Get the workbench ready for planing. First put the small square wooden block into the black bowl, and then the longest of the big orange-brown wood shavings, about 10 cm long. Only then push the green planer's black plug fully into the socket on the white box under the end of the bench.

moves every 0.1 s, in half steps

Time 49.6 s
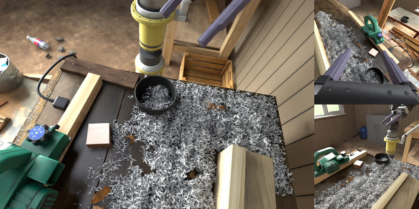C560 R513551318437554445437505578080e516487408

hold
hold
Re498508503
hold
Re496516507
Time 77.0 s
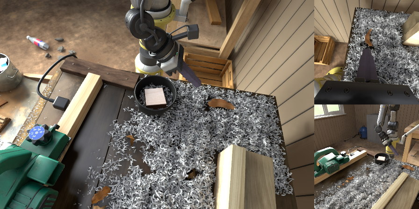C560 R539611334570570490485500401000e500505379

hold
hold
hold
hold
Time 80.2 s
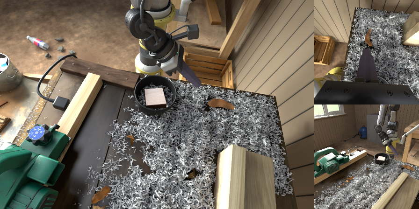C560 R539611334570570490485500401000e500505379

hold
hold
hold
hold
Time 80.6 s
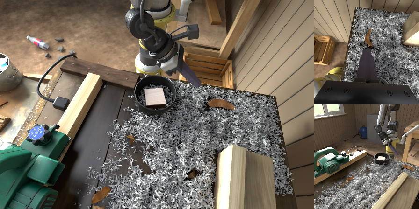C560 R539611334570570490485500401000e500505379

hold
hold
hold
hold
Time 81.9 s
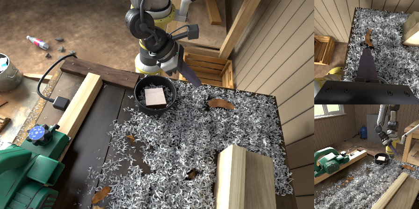C560 R539611334570570490485500401000e500505379

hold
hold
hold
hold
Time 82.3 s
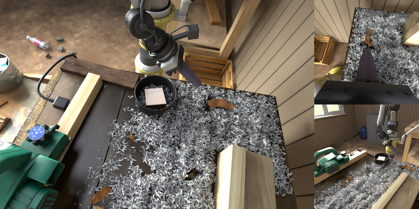C560 R539611334570570490485500401000e500505379

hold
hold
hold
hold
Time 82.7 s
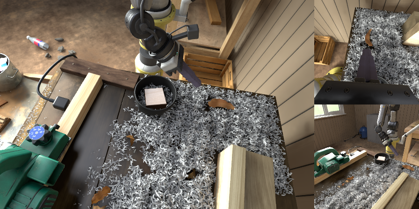C560 R539611334570570490485500401000e500505379

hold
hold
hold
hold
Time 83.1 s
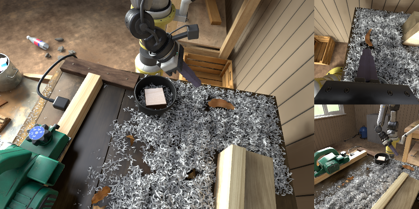C560 R539611334570570490485500401000e500505379

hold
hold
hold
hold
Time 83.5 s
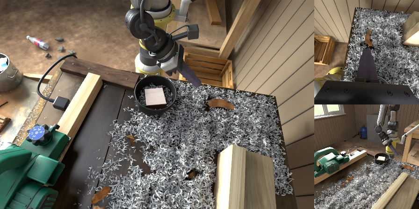C560 R539611334570570490485500401000e500505379

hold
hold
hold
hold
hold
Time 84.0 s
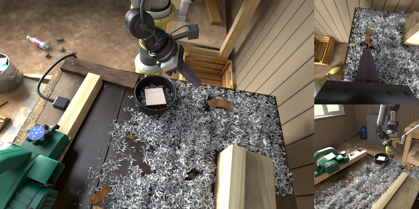C560 R539611334570570490485500401000e500505379

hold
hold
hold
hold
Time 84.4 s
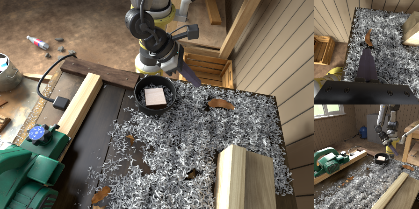C560 R539611334570570490485500401000e500505379

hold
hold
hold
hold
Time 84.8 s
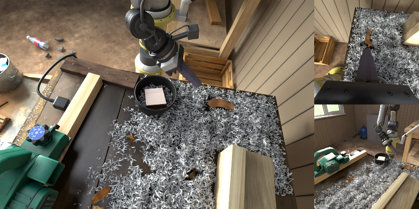C560 R539611334570570490485500401000e500505379

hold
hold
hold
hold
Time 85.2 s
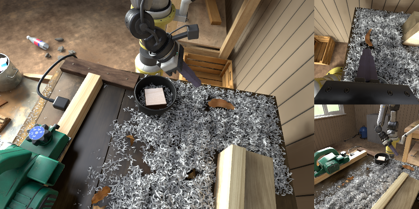C560 R539611334570570490485500401000e500505379

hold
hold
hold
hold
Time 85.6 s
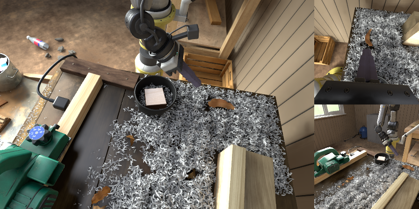C560 R539611334570570490485500401000e500505379

hold
hold
R503500499500500500540
R522508496500500500540
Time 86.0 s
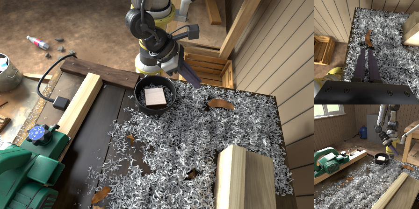C560 R540611333570570489485500401013e500505379

R545520494499500497540
R565528493499500497540
R574532490499502497533
R573534489
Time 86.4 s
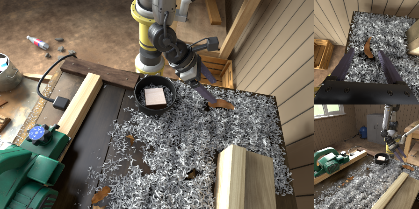C560 R555618332571569489485500401068e507510374

R563534492
R547534495499500497500
R529536496
R517540497
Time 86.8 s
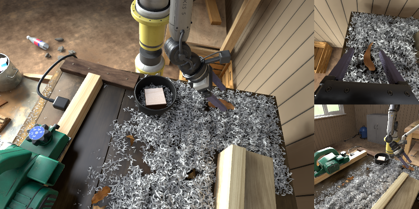C560 R564626330572568489485500401068e513516369

R509540497
R506538499
R504532501
R503520499
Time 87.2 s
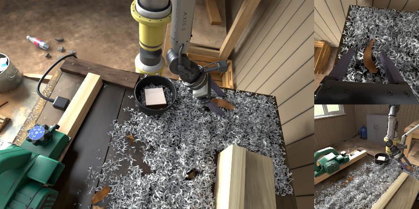C560 R566633330572568489485500401068e515523365

hold
R500500500
R500500500500500500495
R500500500
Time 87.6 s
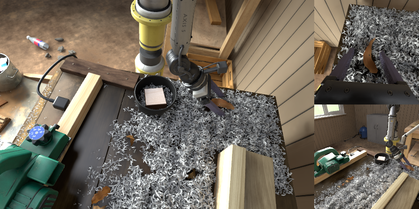C560 R566634330572568489485500401063e515524365

R500500500500500500495
R500500500500502500495
R500500500500500500495
R500500500500500500495
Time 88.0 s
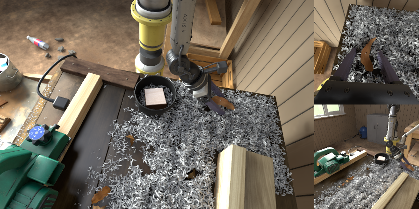C560 R566634330572568489485500401053e515524365

R500500500500500500495
R500500500500500500495
R500500500500500500495
R500500500500500500495
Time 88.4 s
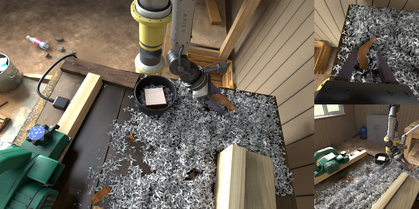C560 R566634330572568489484500401043e515524365

R500500500500500500495
R500500500500500500495
R500500500500500500495
R500500500500500500495
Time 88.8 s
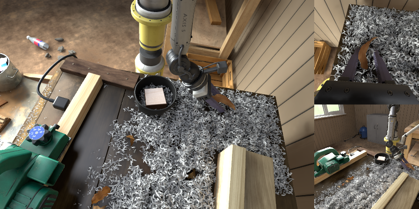C560 R566634330572568489484500401033e515524365

R500500500500500500495
R500500500500500500495
R500500500500500500495
R500500500500500500495
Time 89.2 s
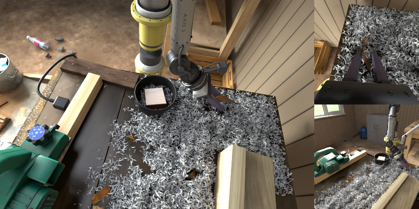C560 R566634330572568489484500401023e515524365

R500500500500500500495
R500500500500500500495
R500500500500500500495
R500500500500500500495
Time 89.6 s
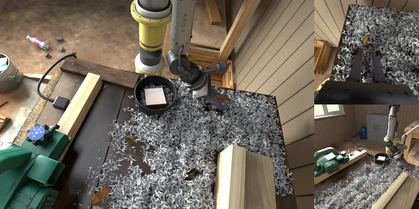C560 R566634330572568489484500401018e515524365

hold
R500500500500500500495
hold
hold
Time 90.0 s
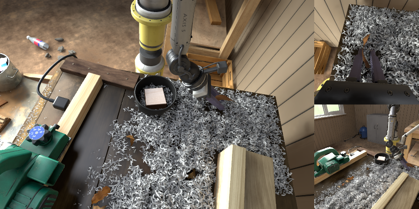C560 R566634330572568489484500401018e515524365

hold
hold
hold
hold
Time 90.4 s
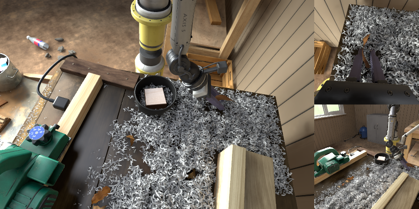C560 R566634330572568489484500401018e515524365

hold
hold
hold
hold
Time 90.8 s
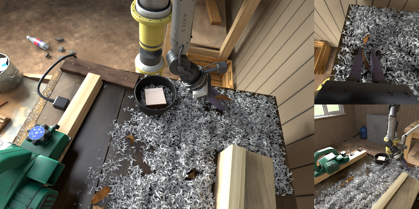C560 R566634330572568489484500401018e515524365

hold
hold
hold
hold
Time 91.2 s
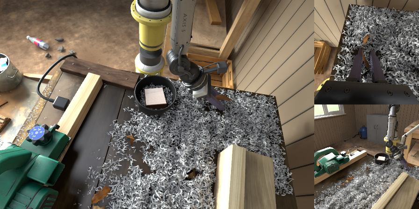C560 R566634330572568489484500401018e515524365

hold
hold
hold
hold
